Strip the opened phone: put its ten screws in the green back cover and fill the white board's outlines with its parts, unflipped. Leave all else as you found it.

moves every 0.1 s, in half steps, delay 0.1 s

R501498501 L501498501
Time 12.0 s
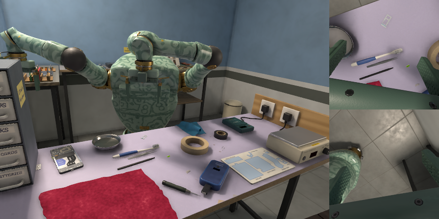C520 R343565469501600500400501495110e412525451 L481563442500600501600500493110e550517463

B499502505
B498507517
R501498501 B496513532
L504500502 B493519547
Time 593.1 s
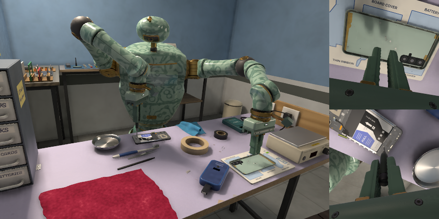C520 R475584441500600499461499408011e417495467 L585595405502600494411499454012e595526479

hold
hold
R499500501
R499502501
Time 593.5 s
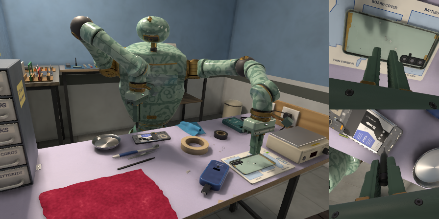C520 R475583441500600500461500408011e417495467 L585595405502600494411499454012e595526479

R500502500
hold
hold
R499502501500484500500
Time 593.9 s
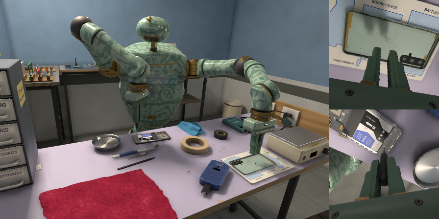C520 R475584441500600500461500408011e417495467 L585595405502600494411499454012e595526479

R499502501500464500500
R500502500501444501500
R500502500501428501500
R499502501501410501500
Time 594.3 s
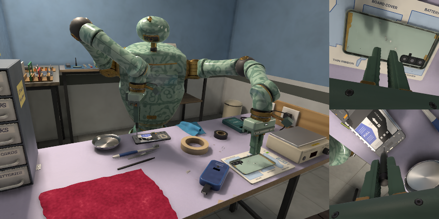C520 R475584441499600500492500400011e416496466 L585595405502600494411499454012e595526479

R500502503501396499500
R500502503503392500500
R501502501501390501500
R500502503501388501500e496508496
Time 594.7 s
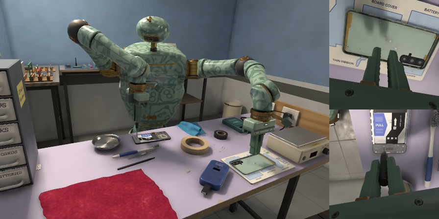C520 R475584441500600500564500423011e414498465 L585595405502600494411499454012e595526479

R499502501503388500500
R499502501503390500500
R500502503503390500500
R500502503501390501500
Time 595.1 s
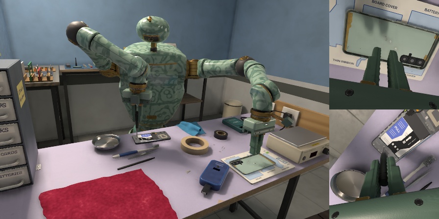C520 R475584441500600500600500495011e413500464 L585595405502600494411499454012e595526479

R500502503501390501500e499502499
R499502501503390500500
R499502501503388500500
R499502501501390501500
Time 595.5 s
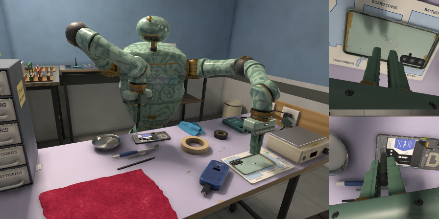C520 R476584441500600500571500570011e413501464 L585595405502600494411499454012e595526479

R499502501501390501500
R499502501501390501500
R499502501501390501500
R499502501501390501500e500500500
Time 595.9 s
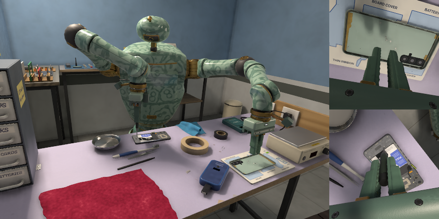C520 R476584441500600500496500600011e412503463 L585595405502600494411499454012e595526479

R499502501501390501500
R497502500501390501500
R497502500501390501500
R497502500501390501500
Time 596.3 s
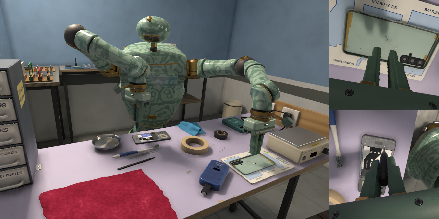C520 R475584441500600500424500564011e411503463 L585595405502600494411499454012e595526479

R497502500500388500500
R497502500500390500500
R499502501500390503500e501496501
R500502500500390503500
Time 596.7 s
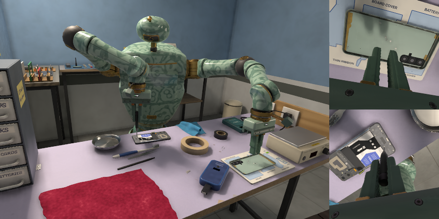C520 R475584441501600500401501487011e410505462 L585595405502600494411499454012e595526479

R500502500500398503500
R500502500500436500500
R500502500500476500500
hold
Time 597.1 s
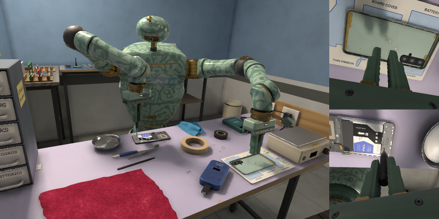C520 R475584441500600500425500434011e411504462 L585595405502600494411499454012e594526479

hold
R499496501
R499492501499504499500
R499490501500514500500
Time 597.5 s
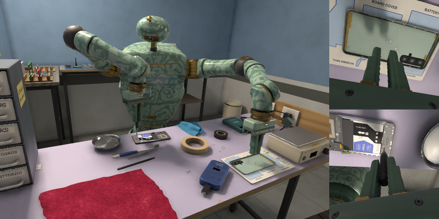C520 R475583441500600500425500433011e411504462 L585595405502600494411499454012e594526479

R500490503500530500500
R501492501499566499500
R501494501499600499500e501492504
R501496501499612499500
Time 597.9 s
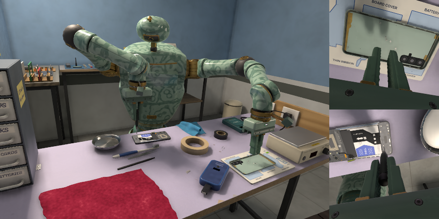C520 R475582441500600500406500465011e410503463 L585595405502600494411499454012e595526479

R500498500499614499500
R499500501499616499500
R499500501499618499500e503494503
R500498503499616499500
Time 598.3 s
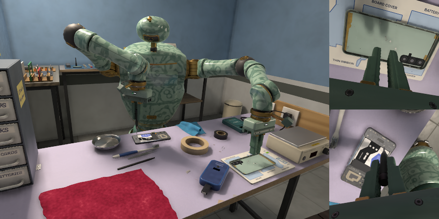C520 R475582441500600500413500550011e411503463 L585595405502600494411499454012e595526479

R501498501499616499500
R500498500499616499500
R500498500499614499500e503494503
R501498501499616499500
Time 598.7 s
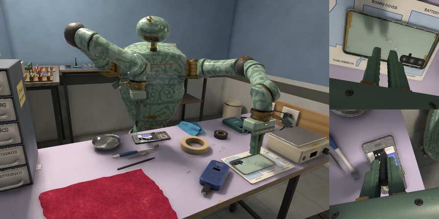C520 R475581441500600500483500598011e411502464 L585595405502600494411499454012e595526479

R500498503499616499500
R499500501499616499500e508488506
R499500501499616499500
R501498501499618499500
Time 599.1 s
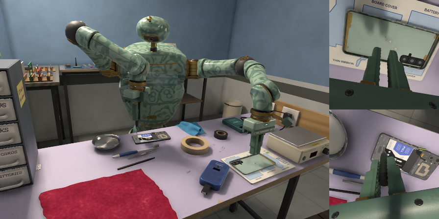C520 R475582441500600500565500576011e412500465 L585595405502600494411499454012e595526479

R500498500500616500500
R500498500500616500500
R499498501497616500500
R499498501497616500500
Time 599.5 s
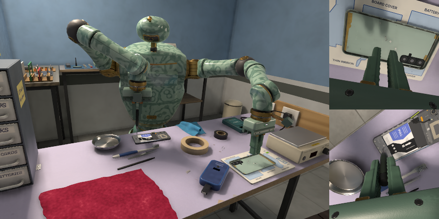C520 R476581441500600500600500498011e414498465 L585595405502600494411499454012e595526479

R499500501499616499500e507488507
R500500500499616499500e501498501
R501498501499616499500
R500498503499618499500
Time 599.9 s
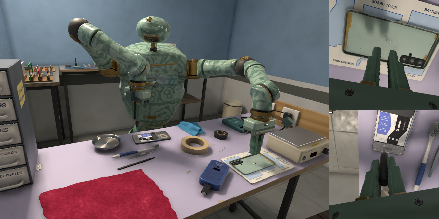C520 R475582441500600500563500422011e414497466 L585595405502600494411499454012e595527479

R500498503499616499500
R500498503500616500500
R499500501500608500500
R500498500499566499500
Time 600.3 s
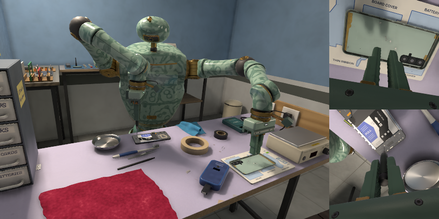C520 R475581441499600500480500402011e416495467 L585595405502600494411499454012e595526479

R500498500499524499500
hold
hold
R499504501
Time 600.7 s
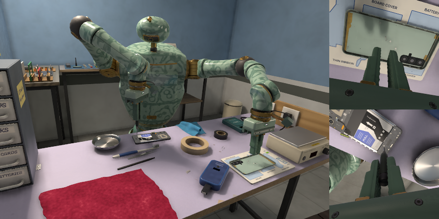C520 R476581441500600500461500408011e416495467 L585595405502600494411499454012e595526479

R497510503
R499510501
R499506501
R500502503
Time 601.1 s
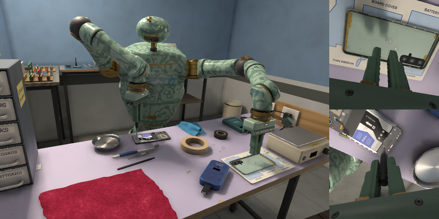C520 R475583441500600500461500408011e416495467 L585595405502600494411499454012e595526479

hold
hold
hold
hold
R500502500500484500500
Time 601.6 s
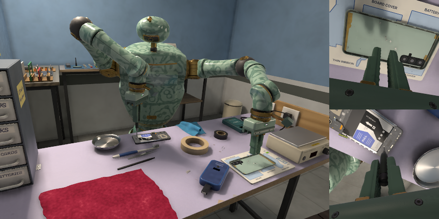C520 R475584441500600500461500408011e416495467 L585595405502600494411499454012e595526479

R500502500501464501500
R499502501501444501500
R499502501500428500500
R499502501500410500500
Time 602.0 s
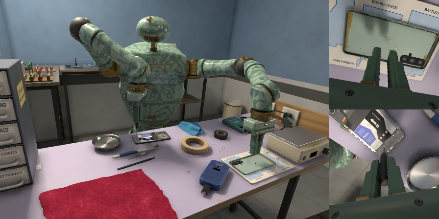C520 R475584441500600500485500401011e416496466 L585595405502600494411499454012e595526479

R501502501501396501500
R501502501501390501500
R501502501501390501500
R499502501503390500500
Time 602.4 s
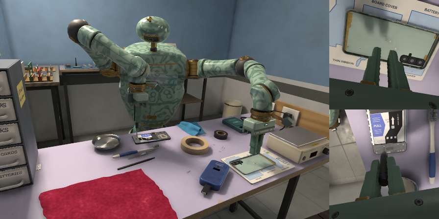C520 R475584441500600499556500417011e414499465 L585595405502600494411499454012e595527479

R499502501503388500500
R500502503501390501500
R500502503501390501500
R500502503501388501500e500504497
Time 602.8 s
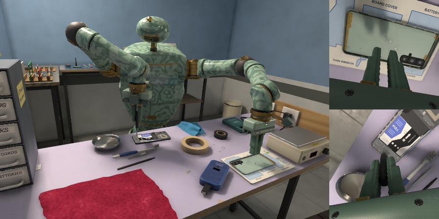C520 R475584441500600499599500485011e413501464 L585595405502600494411499454012e595527479

R500502503501388501500
R500502503501390501500
R499502501503390500500
R499502501504390502500
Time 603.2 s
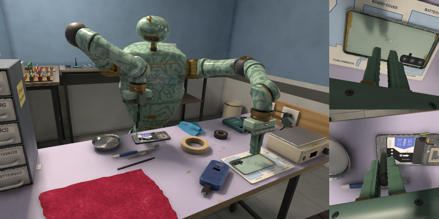C520 R475584441500600499578501563011e412502463 L585595405502600494411499453012e595526479

R499502501501390501500
R500502503501390501500
R499502501501390501500e500500500
R499502501501388501500
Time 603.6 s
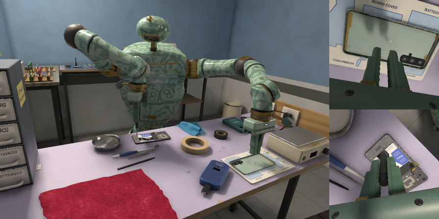C520 R475584441500600500506500600011e411503463 L585595405502600494411499454012e595526479

R499502501501388501500
R499502501501390501500
R499502501501390501500
R499502501501390501500
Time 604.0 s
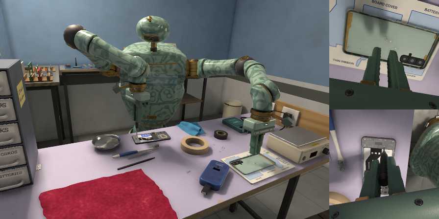C520 R475584441500600500430500572011e411504463 L585595405502600494411499454012e595526479

R497502500501390501500
R497502500501388501500e500500500
R499502501501388501500
R500502500500390503500
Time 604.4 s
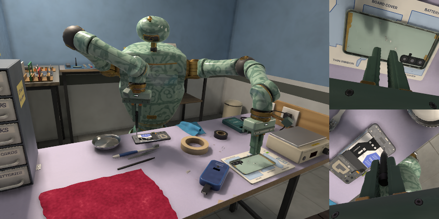C520 R475584441500600500400500496011e410504462 L585595405502600494411499454012e595526479

R500502500500398503500
R500502500500436500500
R500502500500476500500
hold
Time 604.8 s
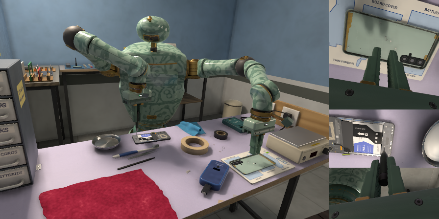C520 R475584441500600500425500434011e410505462 L585595405502600494411499454012e595526479

hold
R499496501
R499492501499502499500
R499490501499514499500
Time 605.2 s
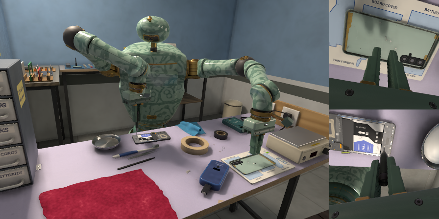C520 R475583441500600500426500433011e410505462 L585595405502600494411499454012e595526479

R500490503500532500500
R501492501500566500500e504490504
R500494500499598499500e507490505
R500496500499612499500
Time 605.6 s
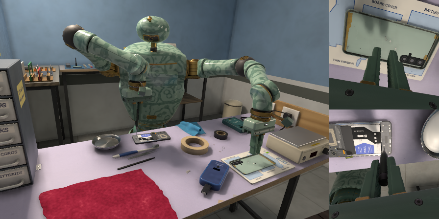C520 R475582441500600500410500456011e410503463 L585595405502600494411499454012e595526479

R500498503499616499500
R500498503499616499500
R500498503499616499500
R500500500499616499500
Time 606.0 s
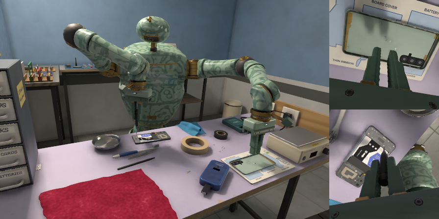C520 R475581441500600500408500539011e411502463 L585595405502600494411499454012e595526479

R500500500499616499500e506492503
R500498503499616499500
R501498501499614499500
R500500500499616499500
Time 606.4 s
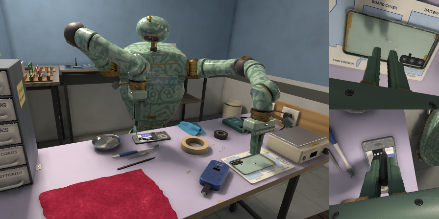C520 R475581441500600500472500596011e411501464 L585595405502600494411499453012e594526479

R500498500499616499500
R499496501499616499500e504492504
R499498501499616499500
R500500500499616499500
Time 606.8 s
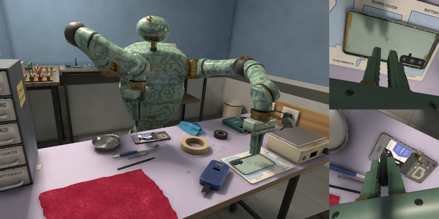C520 R475581441500600500556500583011e412500464 L585595405502600494411499454012e595526479

R500500500500616500500e510490505
R500498503500616500500
R500498503497616500500
R499498501497616500500
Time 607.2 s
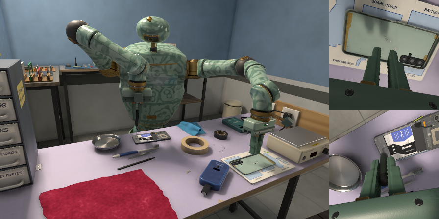C520 R475581441500600500599500510011e413499465 L585595405502600494411499454012e595526479

R500498500499618499500
R500498500499618499500e511488506
R499500501499616499500e500496503
R500498503499614499500
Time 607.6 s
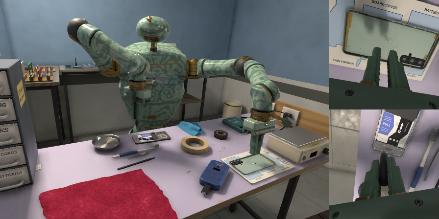C520 R475581441500600500570500429011e414496466 L585595405502600494411499454012e595526479

R499500501500616500500e499502499
R500498500500616500500
R500498503499608499500
R500498503499568499500
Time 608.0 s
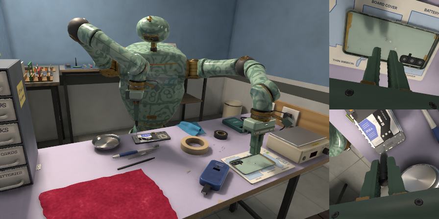C520 R475581441500600500491500400011e415497466 L585595405502600494411499454012e595526479

hold
R500500500500504500500
hold
hold
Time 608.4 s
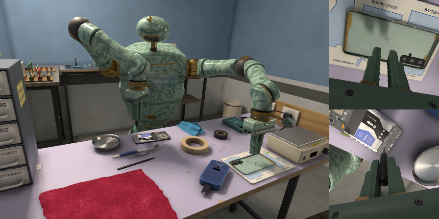C520 R475581441500600500461500408011e415496467 L585595405502600494411499454012e595526479

R499504501
R499508501
R499510501
R500508503
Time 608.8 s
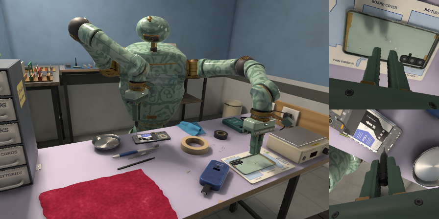C520 R475583441500600500461500408011e415496466 L585595405502600494411499454012e595526479

hold
hold
hold
hold
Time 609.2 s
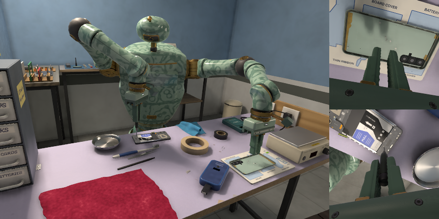C520 R475583441500600500461499408011e415497466 L585595405502600494411499454012e595526479

R501498501
R501496501
hold
hold
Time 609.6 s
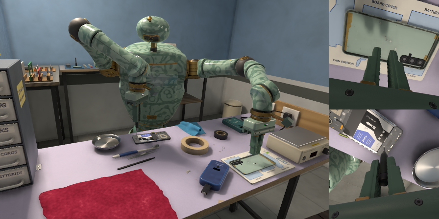C520 R475583441500600500461500408011e415497466 L585595405502600494411499454012e595526479

R499500501
R499504501
hold
hold
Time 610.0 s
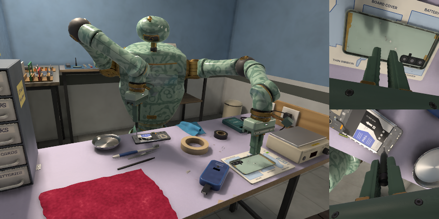C520 R475584441500600500461500408011e415497466 L585595405502600494411499454012e595526479

R501502501500484500500
R500502500500464500500
R500502500500444500500
R500502500500428500500
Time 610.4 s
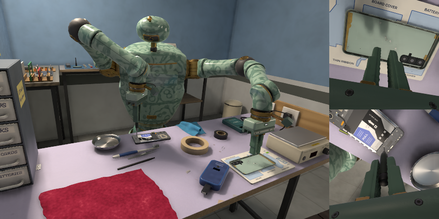C520 R475584441500600500474500404011e415497466 L585595405502600494411499454012e595526479

R501502501501410501500
R501502501501396501500
R500502503503390500500
R499502501501388499500e496504498
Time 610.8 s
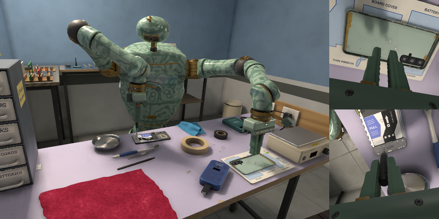C520 R475584441499600500537500407011e414499465 L585595405502600494411499454012e595526479

R499502501501388499500
R501502501501390501500
R501502501501390501500
R500502503501390501500
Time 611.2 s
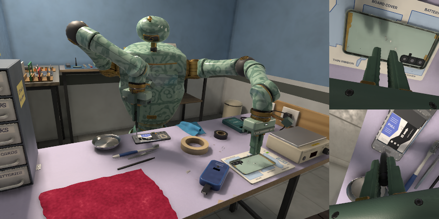C520 R475583441500600500594500465011e413500464 L585595405502600494411499454012e595526479

R499502501501388501500
R499502501501388501500
R499502501503390500500
R499502501501390501500
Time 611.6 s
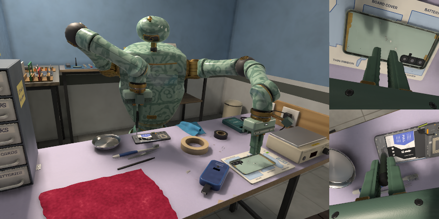C520 R475583441500600500589500546011e412502463 L585595405502600494411499454012e595526479

R499502501501388501500
R499502501501390501500e500500500
R499502501501390501500
R499502501501388501500
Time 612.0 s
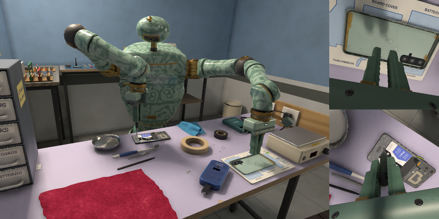C520 R475583441500600500526500596011e411503463 L585595405502600494411499454012e595526479

R499502501501390501500
R499502501501390501500
R499502501501390501500
R497502500501388501500
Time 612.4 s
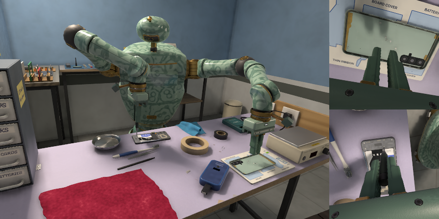C520 R475583441500600500447500585011e411504463 L585595405502600494411499454012e595526479

R497502500500388500500
R497502500500390500500e499498501
R500502500500388503500
R500502500500388503500
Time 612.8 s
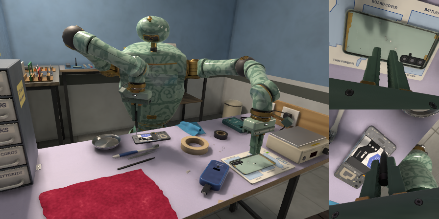C520 R475583441501600500402501518011e410504462 L585595405502600494411499454012e595526479

R499502499501390501500
R499502499500398500500
R500502500500436500500
R500502500499476501500
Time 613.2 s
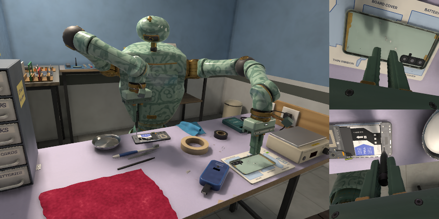C520 R475583441500600501419500441011e410505462 L585595405502600494411499454012e594526479

hold
hold
R499496501
R499492501499502499500
